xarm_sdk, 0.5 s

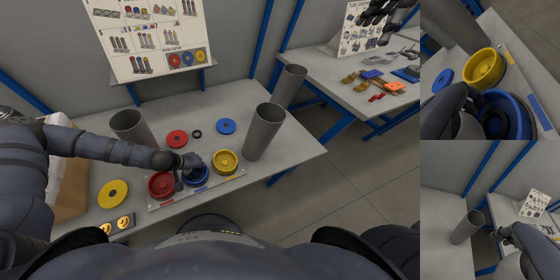R 499 -360 1234, 0 0 -100, 97 -26 0, 96, tips 15 -12 123, 21 106 124, 4 106 125, -13 107 122, -28 104 102. L 370 65 738, 0 0 -100, -50 87 0, 32, tips 14 -14 125, 15 -77 125, 6 -45 63, -10 -43 56, -22 -42 51. Base. Head 0 55. Camera 122 0 1345, 57 0 -82, 0 -100 0
right.set_servo_cartesian([499.4, -360.1, 1233.9, 179.8, 0.0, 75.1])
right.set_gripper_position(850)
right.move_thumb(15.0, -12.1, 123.1)
right.move_index(21.1, 105.7, 124.2)
right.move_middle(4.0, 106.3, 125.3)
right.move_ring(-12.5, 106.7, 121.6)
right.move_little(-28.1, 104.4, 102.2)
left.set_servo_cartesian([369.8, 65.1, 737.7, 180.0, 0.2, -150.2])
left.set_gripper_position(279)
left.move_thumb(14.3, -14.2, 124.5)
left.move_index(14.6, -76.6, 125.3)
left.move_middle(6.0, -44.7, 63.1)
left.move_ring(-10.3, -43.2, 56.0)
left.move_little(-22.0, -42.0, 50.9)
base.move(0.0, 0.0, 0.0)
head.move(-0.1, 55.0)

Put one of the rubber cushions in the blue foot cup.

right.set_servo_cartesian([499.3, -360.0, 1233.9, 179.8, 0.0, 75.1])
right.move_thumb(14.9, -12.0, 123.1)
left.set_servo_cartesian([369.9, 65.0, 732.6, 180.0, 0.2, -150.2])
left.set_gripper_position(166)
left.move_thumb(15.1, -21.3, 123.3)
left.move_index(16.1, -69.4, 124.6)
left.move_middle(6.1, -44.8, 63.1)
left.move_ring(-10.6, -42.7, 55.6)
left.move_little(-21.7, -42.0, 50.9)
base.move(-0.1, 0.0, 0.0)
